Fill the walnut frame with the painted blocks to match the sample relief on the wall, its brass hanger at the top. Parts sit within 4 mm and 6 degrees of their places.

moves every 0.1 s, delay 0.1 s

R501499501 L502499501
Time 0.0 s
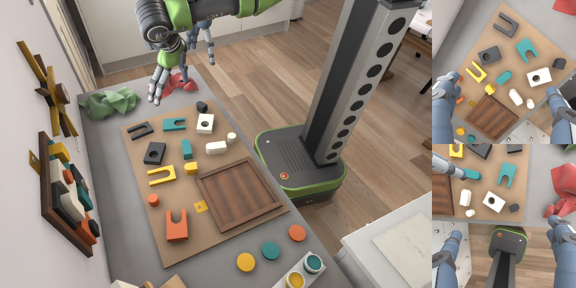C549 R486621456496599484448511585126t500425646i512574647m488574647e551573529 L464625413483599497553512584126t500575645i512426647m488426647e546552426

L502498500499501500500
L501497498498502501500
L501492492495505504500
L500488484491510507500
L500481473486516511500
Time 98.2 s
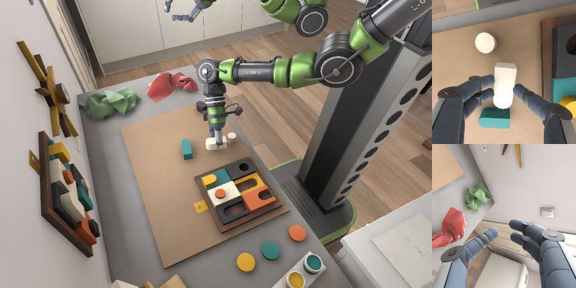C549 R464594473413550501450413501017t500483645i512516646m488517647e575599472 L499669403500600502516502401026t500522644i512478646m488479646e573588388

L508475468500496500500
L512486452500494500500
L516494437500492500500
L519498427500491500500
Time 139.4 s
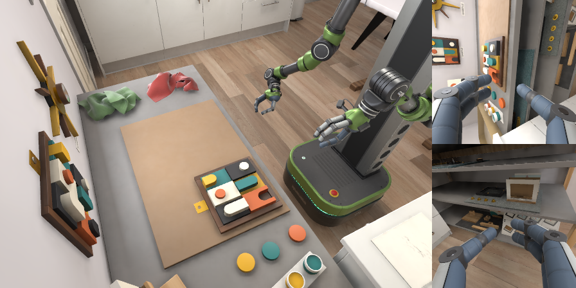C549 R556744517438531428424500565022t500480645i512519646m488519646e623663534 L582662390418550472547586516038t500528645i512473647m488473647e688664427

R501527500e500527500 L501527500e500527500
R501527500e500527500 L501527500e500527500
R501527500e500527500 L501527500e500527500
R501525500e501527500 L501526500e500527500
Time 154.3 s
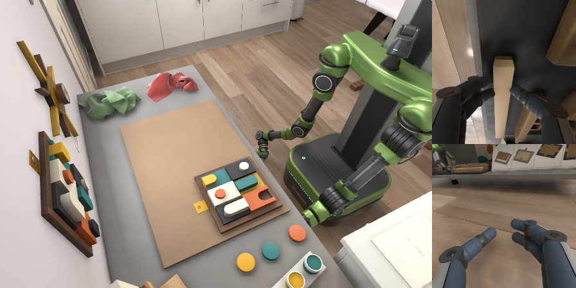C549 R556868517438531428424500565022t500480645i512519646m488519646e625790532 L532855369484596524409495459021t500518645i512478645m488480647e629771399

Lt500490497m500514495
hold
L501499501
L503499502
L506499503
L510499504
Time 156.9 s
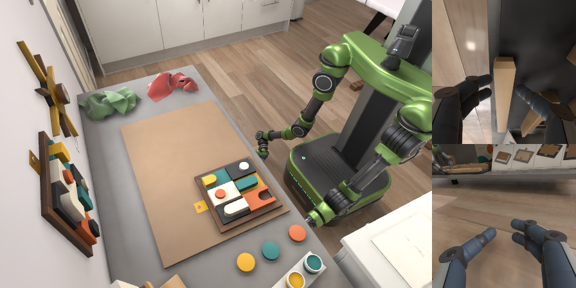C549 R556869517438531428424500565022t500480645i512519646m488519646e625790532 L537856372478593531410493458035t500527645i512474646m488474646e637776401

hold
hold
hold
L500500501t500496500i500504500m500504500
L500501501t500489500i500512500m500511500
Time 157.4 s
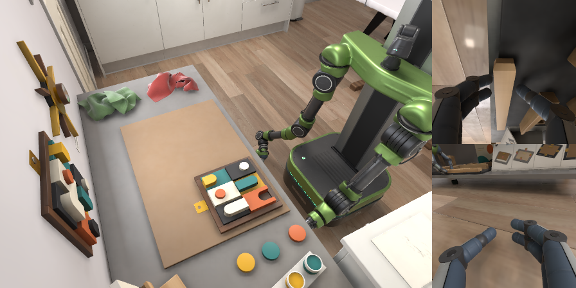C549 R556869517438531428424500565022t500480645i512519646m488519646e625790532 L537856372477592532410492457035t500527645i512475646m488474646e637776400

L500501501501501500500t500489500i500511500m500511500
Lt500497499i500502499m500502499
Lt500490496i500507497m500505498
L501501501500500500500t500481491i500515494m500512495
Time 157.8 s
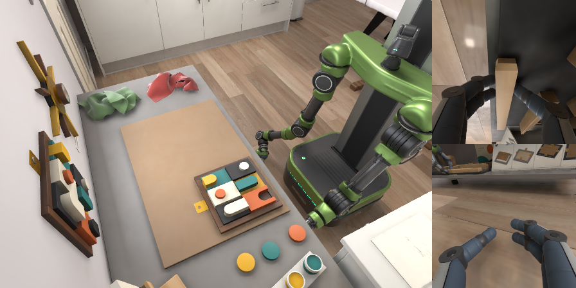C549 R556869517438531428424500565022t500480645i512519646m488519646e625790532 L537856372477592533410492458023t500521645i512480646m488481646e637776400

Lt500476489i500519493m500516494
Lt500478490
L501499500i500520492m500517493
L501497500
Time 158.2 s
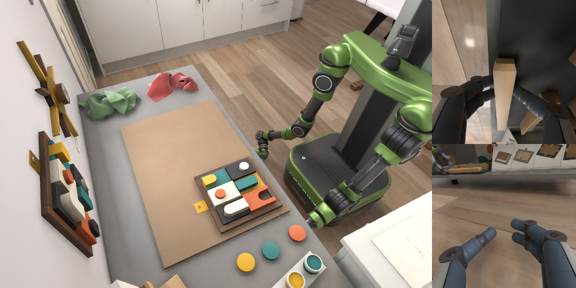C549 R556869517438531428424500565022t500480645i512519646m488519646e625790532 L537856372477592532410492458020t500519644i512481646m488482646e637776400

L501494500t500481492i500518493m500515494
L500491500t500486495i500514495m500511496
L500489500
L500490500
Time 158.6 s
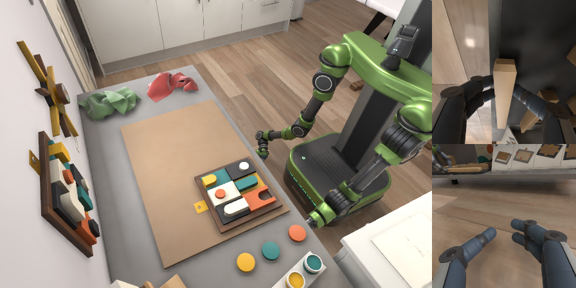C549 R556869517438531428424500565022t500480645i512519646m488519646e625790532 L537854372477592532410492458020t500519644i512481646m488482646e638777401

L500492501m500512496
Lt500483493i500516494m500514495
Lt500481492i500518493m500516494
Lt500478491i500520492m500518493
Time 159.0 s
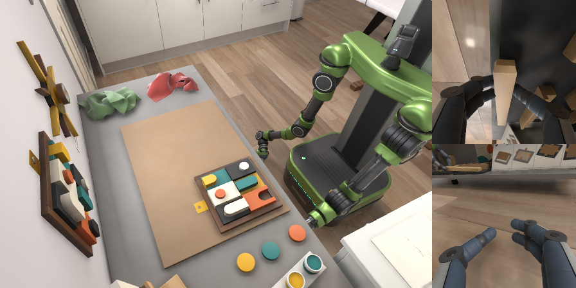C549 R556869517438531428424500565022t500480645i512519646m488519646e625790532 L537853372477592532410492458020t500519644i512481646m488482646e639777401

hold
hold
Lt500479491
hold
L499499500
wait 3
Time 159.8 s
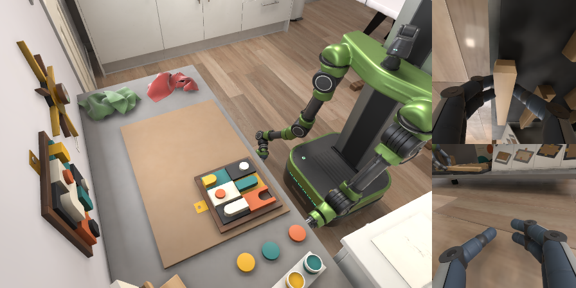C549 R556869517438531428424500565022t500480645i512519646m488519646e625790532 L537853372477592532410492458020t500519644i512481646m488482646e638777401

L500498500502500501500
L501498499504500502500
L501497499506500503500
L501497499508500504500
L501497499509500504500
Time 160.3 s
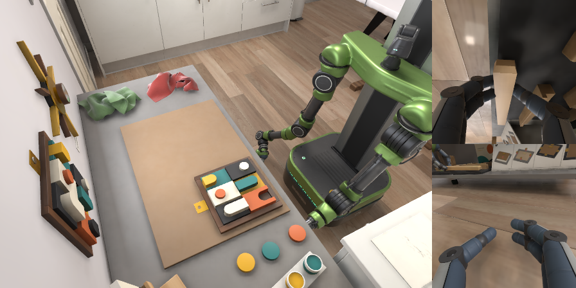C549 R556869517438531428424500565022t500480645i512519646m488519646e625790532 L537852372475590536410492458020t500519644i512481646m488482646e638777400

L501498499508500504500
L500498500506500503500
hold
hold
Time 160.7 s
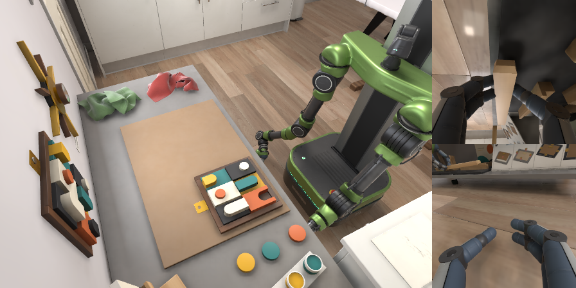C549 R556869517438531428424500565022t500480645i512519646m488519646e625790532 L537852372472586543410492457020t500519644i512481646m488482646e638776398

hold
hold
R500498500 L500496500
R500491500e500492500 L500490500e500492500
R500484500e499484501 L501483500e500484500
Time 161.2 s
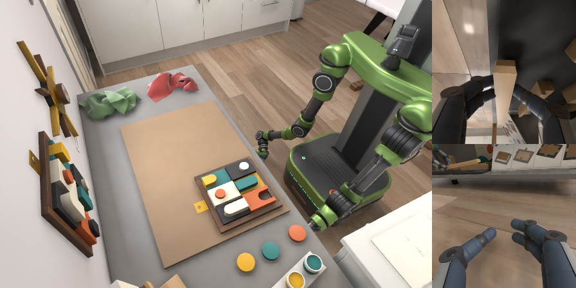C549 R556868517438531428424500565022t500480645i512519646m488519646e625790532 L537852372472585544410492457020t500519644i512481646m488482646e638776398

R501480500e498479501 L501480500e499479500
R501484500e498483501 L501483500e499482500
L500491500
hold
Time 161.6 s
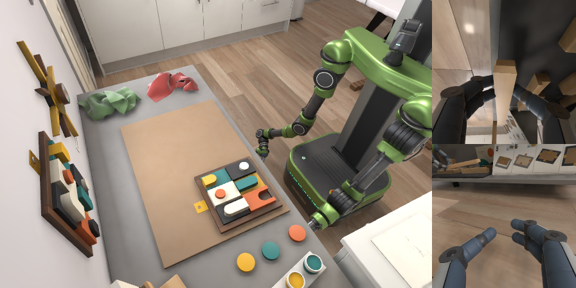C549 R556863517438531428424500565022t500480645i512519646m488519646e625784532 L537846372472585544410492457020t500519644i512481646m488482646e638770398

hold
hold
L502499500500499501500
L504500500500498503500
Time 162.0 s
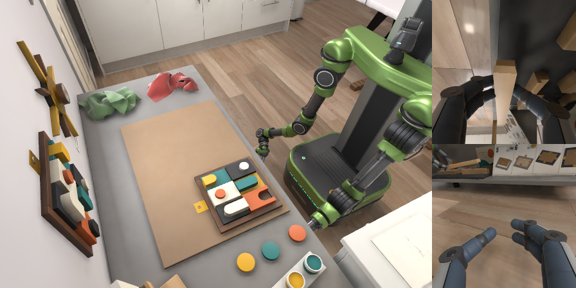C549 R556862517438531428424500565022t500480645i512519646m488519646e625783532 L537845372472585544410492457020t500519644i512481646m488482646e638770398

L510502499500495509500
L517503498500492514500
L528503497500486520500
L536499495499481523500
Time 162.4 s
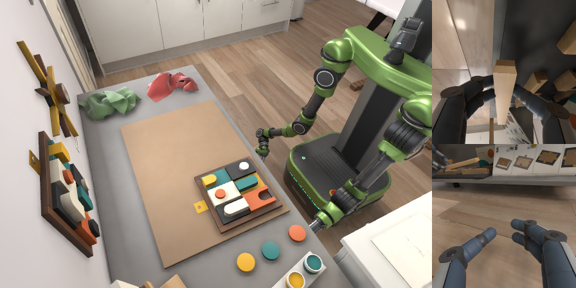C549 R556862517438531428424500565022t500480645i512519646m488519646e625783532 L540846372460582542414483451020t500519644i512481646m488482646e644773401

L545495493497476523500
L549490493495473520500
L550488494494473515500
L547487496494475510500
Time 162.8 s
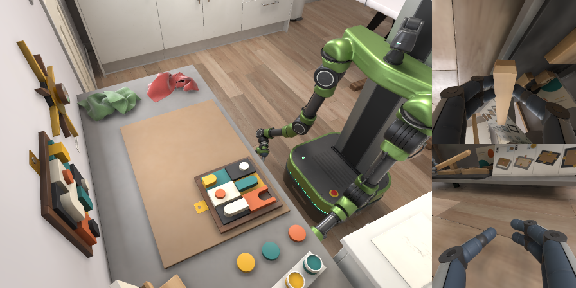C549 R556862517438531428424500565022t500480645i512519646m488519646e625783532 L556844369431569521440460431020t500519644i512481646m488482646e671783417

L547488498495475506500
L550490501497475501500
L554493504498474497500
L556495507500475493500
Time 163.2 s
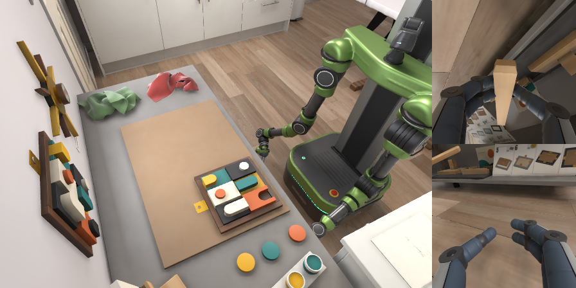C549 R556862517438531428424500565022t500480645i512519646m488519646e625783532 L572841368426567496463455419020t500519644i512481646m488482646e688784429

L556498509502477489500t500480492i500520492
L556503512504479486500
L555507514506480484500
L554510516508481482500
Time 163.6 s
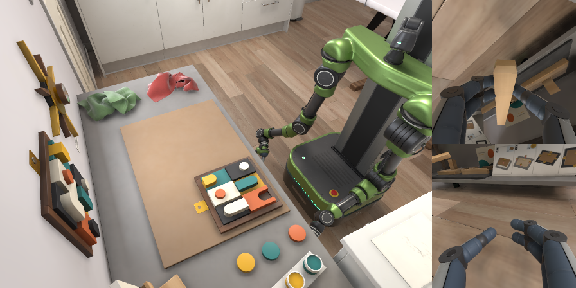C549 R556862517438531428424500565022t500480645i512519646m488519646e625783532 L591842371439577481479461410020t500519644i512481646m488482646e702781435

L552513516510481481500
L548516516512479480500
L542518513513477481500
L533518509513474482500
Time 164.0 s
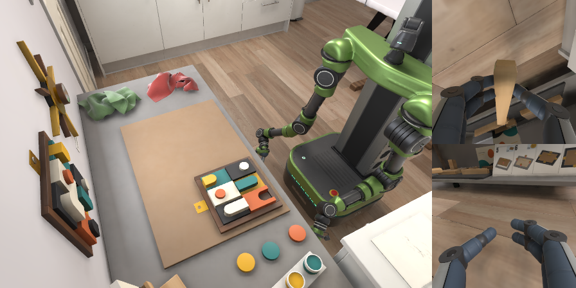C549 R556862517438531428424500565022t500480645i512519646m488519646e625783532 L608847376462590480494476403020t500519644i512481646m488482646e708780435

L523517503512471485500
L512515496510469487500
L503512491507469490500
L497508489504471492500
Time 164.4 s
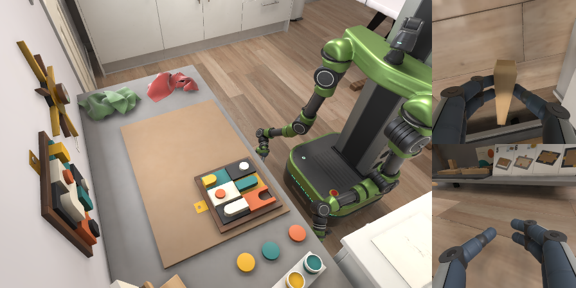C549 R556862517438531428424500565022t500480645i512519646m488519646e625783532 L614853376484597483524487404020t500519644i512481646m488482646e699782430

L495504490502476494500
L496501492501484496500
L497500495500491498500
hold
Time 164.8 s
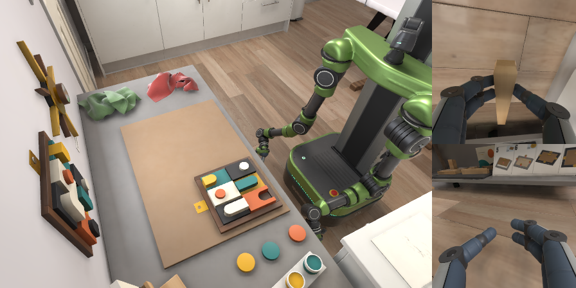C549 R556862517438531428424500565022t500480645i512519646m488519646e625783532 L613854373493598482544487411020t500519644i512481646m488482646e689784427

L499499499
hold
hold
L494503496499500501500
L487507491499500502500
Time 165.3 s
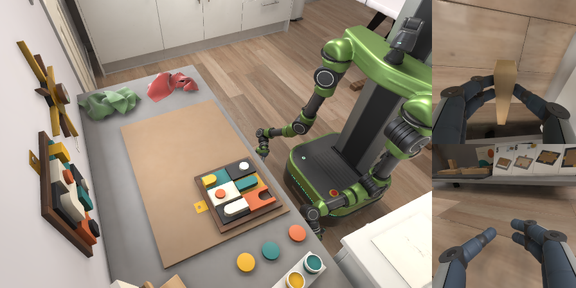C549 R556862517438531428424500565022t500480645i512519646m488519646e625783532 L613854373494598482545486412020t500519644i512481646m488482646e688784427

L476514483499500504500
L467518477499500506500
L461522473498500507500
L459524471498500508500
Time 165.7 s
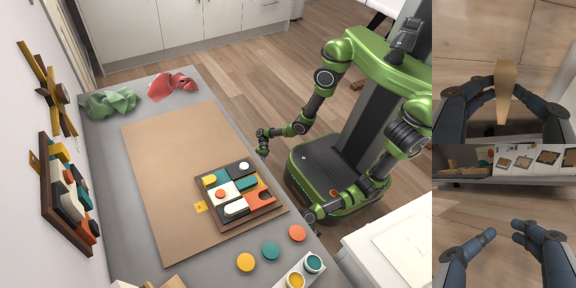C549 R556862517438531428424500565022t500480645i512519646m488519646e625783532 L605859368489598481545487412020t500519644i512481646m488482646e679784423

L458525471498501509500
L458525471498501510500
L458525472498501510500
L459524473498501510500
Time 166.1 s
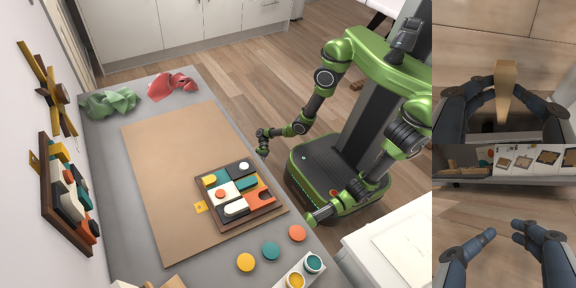C549 R556862517438531428424500565022t500480645i512519646m488519646e625783532 L591868358480596479546490412020t500519644i512481646m488482646e664783417

L464519476499501509500
L469514480499501507500
L475509483500500505500m500518492
L479507486500500504500
